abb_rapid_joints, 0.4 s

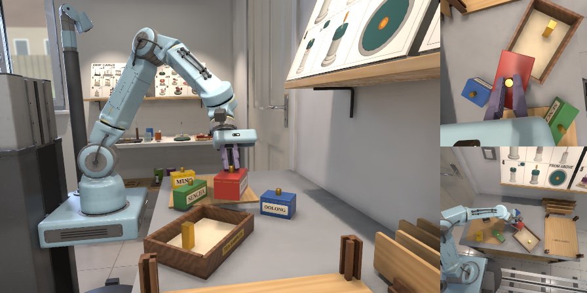R joints -3 25 -44 111 -31 35 -117, 441 -337 142, 1 -58 -81, -100 -1 0, 13. Torso joints 359. Base. Camera 333 -955 291, 14 98 -16, 99 -15 -2
MoveAbsJ [-3.3,24.8,-44.3,111.3,-31.3,35.2,-117.4], vmax, fine, tool0;
g_MoveTo 13.4;
Set_torso [359.5];
Set_base [0.0,0.0,0.0];

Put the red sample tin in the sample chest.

MoveAbsJ [9.9,29.1,-42.9,104.7,-27.8,38.6,-120.7], vmax, fine, tool0;
g_MoveTo 6.4;
